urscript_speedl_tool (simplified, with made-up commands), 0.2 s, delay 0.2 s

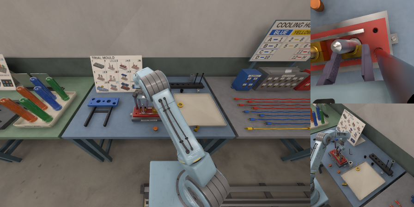R -103 542 474, -1 77 -63, -100 -1 0, 39. Base. Head 0 47. Camera 617, 0 73 68, 100 0 0

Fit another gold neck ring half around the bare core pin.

speedl(in_tool([0.002, 0.000, -0.001, 0.01, 0.01, 0.01]), a=5)
rq_move(254)
set_base([0.000, 0.000, 0.00])
set_head([0.00, 0.00])
